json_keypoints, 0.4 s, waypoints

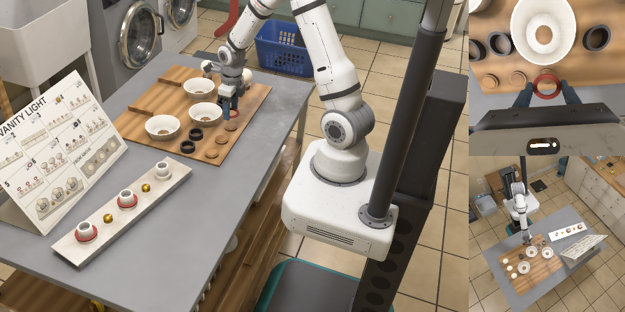R 472 -159 79, 0 0 -100, 0 -100 0, 57. Base. Camera -62 1081 1015, 29 -71 -64, -92 -40 2
{"arm": {"points": [471.4, -159.3, 198.9, 471.4, -120.7, 79.0, 471.7, -197.5, 78.8]}, "base": [0.0, 0.0, 0.000]}

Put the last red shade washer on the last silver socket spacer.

{"arm": {"points": [486.1, -97.3, 235.7, 487.4, -65.0, 115.5, 484.0, -130.7, 115.8]}, "base": [0.1, 0.1, 0.000]}
